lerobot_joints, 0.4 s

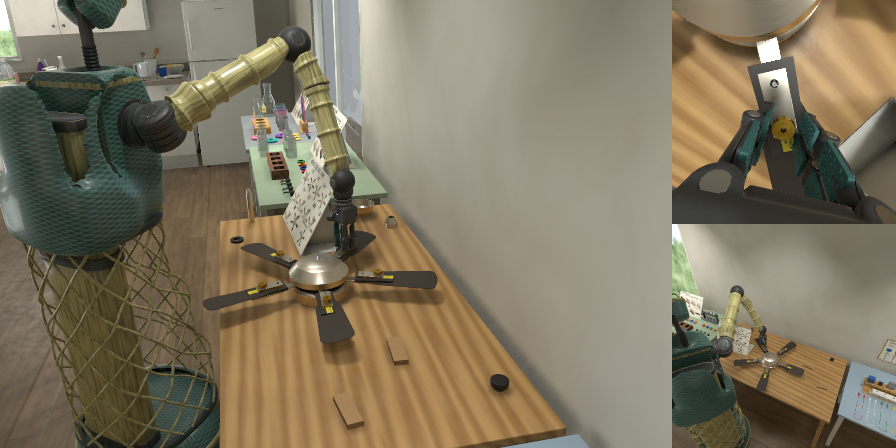R joints 119 24 -39 114 -101 24 -89, 435 -650 862, 0 0 -100, 46 89 0, 35. Torso joints 784. Base. Camera -1207 -1509 1708, 81 44 -39, 46 -89 -4
{"j1.pos": 119.1, "j2.pos": 24.4, "j3.pos": -38.6, "j4.pos": 113.6, "j5.pos": -101.5, "j6.pos": 23.6, "j7.pos": -89.3, "grip.pos": 31, "t1.pos": 783.5, "forward.pos": 0.0, "left.pos": 0.0, "turn_left.pos": 0.0}

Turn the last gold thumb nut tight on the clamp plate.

{"j1.pos": 124.5, "j2.pos": 30.8, "j3.pos": -35.1, "j4.pos": 113.6, "j5.pos": -113.6, "j6.pos": 15.2, "j7.pos": -133.4, "grip.pos": 12, "t1.pos": 783.5, "forward.pos": 0.0, "left.pos": 0.0, "turn_left.pos": 0.0}
